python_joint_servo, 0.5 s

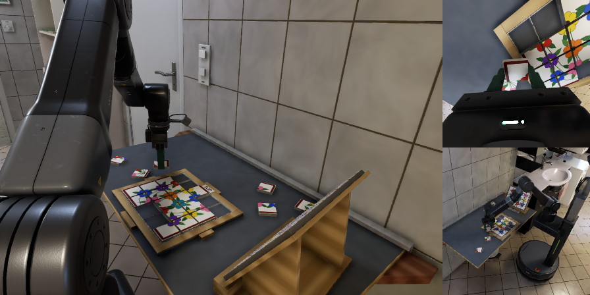R joints -59 61 62 0 57 -94, 435 509 77, 0 0 -100, -45 -89 0, 50. Torso joints 466. Base. Camera 74 -270 500, 57 72 -40, 79 -61 4
arm.servo_j([-1.038, 1.062, 1.080, 0.004, 0.996, -1.634])
arm.gripper.move(0.050)
torso.move(0.466)
base.move(0.000, 0.000, 0.000)

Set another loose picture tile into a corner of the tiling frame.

arm.servo_j([-0.939, 1.085, 1.120, -0.005, 0.937, -2.201])
arm.gripper.move(0.046)
